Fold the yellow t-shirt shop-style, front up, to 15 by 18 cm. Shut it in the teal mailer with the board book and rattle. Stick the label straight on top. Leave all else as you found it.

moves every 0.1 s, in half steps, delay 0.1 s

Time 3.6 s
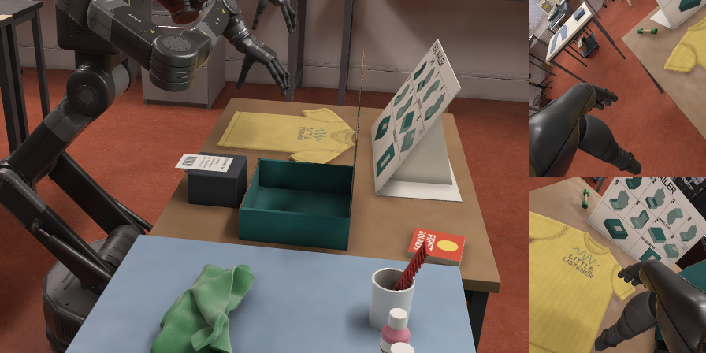C526 R502639672500600500599500487096t515491624i521603625m504603625r488604622l472602603e456604599 L511626783500600500402500517096t515509624i521397625m504397625r488396622l472398603e436621828

R486502537500474500500t500513500i500488500m500488500r500488500 L523502468500518500500t500487500i500512500m500512500r500512500
R487502544500470500500t500512500i500489500m500488500r500488500l501494503 L528504465500520500500t500488500i500511500m500512500r500512500l501506503
R485504545500468500500t500512500i500489500m500488500r500488500l501490503 L528506462500520500500t500488500i500511500m500512500r500512500l501509503
R486504547502466499500t500513500i500489500m500488500r500488500l500486502 L530506461500522500500t500487500i500511500m500512500r500512500l501514502
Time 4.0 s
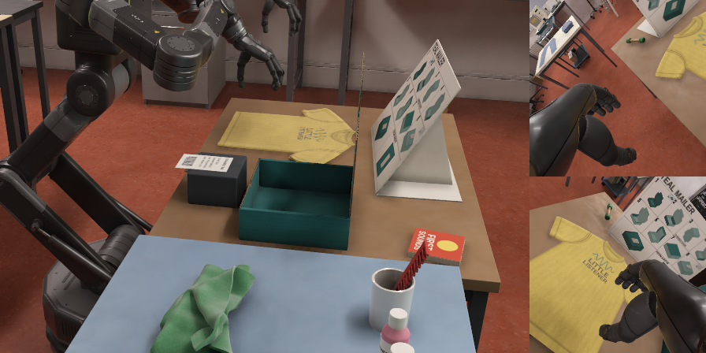C526 R500639680500600499600500507066t515506624i521587626m504588625r488588622l472594607e458604602 L516627777499600500404499530066t515494624i521413626m504412625r488412622l472406607e441620827

R485506545502464499500t500512500i500488500m500488500r500488500l500485501 L530508461500522497500t500488500i500512500m500512500r500512500l500515501
R487508544501466502500t500510500i500488500m500488500r500488500l500489500 L530512461500522497500t500490500i500512500m500512500r500512500l500512500
R487508544501466502500t500508500i500495500m500495500r500495500l500495500 L530514461499522498500t500492500i500505500m500505500r500505500l500504500
R487508544500466500500t500502500i500496500m500496500r500496500l500495500e510498512 L530516461499522498500t500498500i500504500m500504500r500504500l500505500
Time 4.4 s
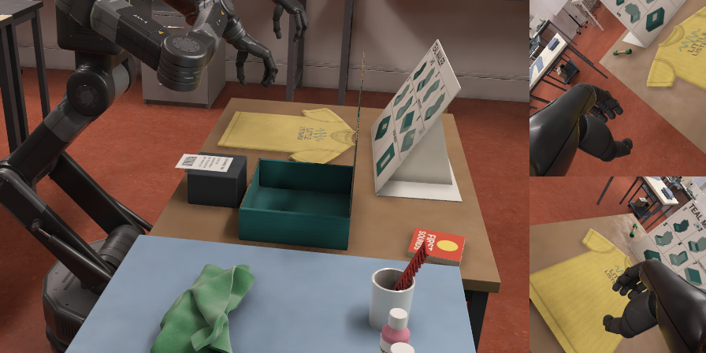C526 R497641690499600499595501531038t515520624i521573626m504573625r488573622l473577609e459605605 L523630769500600500410500545038t515480624i521427626m504427625r488427622l473423609e449621822

R487510541502466499500t500503500m500498500e510498512 L527516460500522500500t500497500
R489512540502466499500t500504499i500495499m500497499e510500512 L527518460500522500500t500496499i500505499m500503499
R487514538500466500500t500501500i500499500m500499500 L527520460500522500500t500499500i500501500m500501500
R489512540500466500500 L528522462499522498500
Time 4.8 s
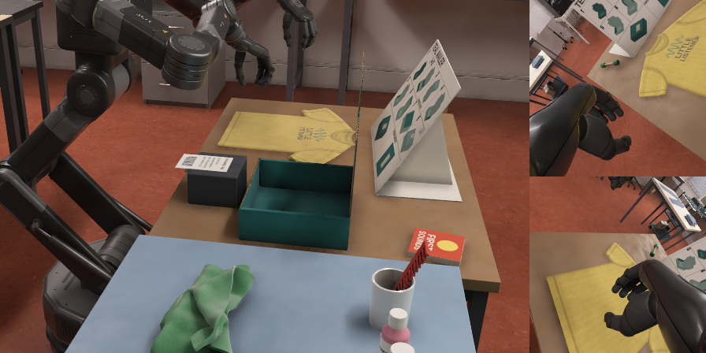C526 R495644699500600499584500554031t515524624i521569625m504570625r488571622l472573609e462605608 L529634761499600500419499558031t515476624i521431625m504430625r488429622l473427609e456623816

R489514540503466500500 L527524463499522498500
R487516538503466500500 L527526460499522498500
R489518537500466500500 L527528460502522499500
R489518534500466500500 L527528460502522499500
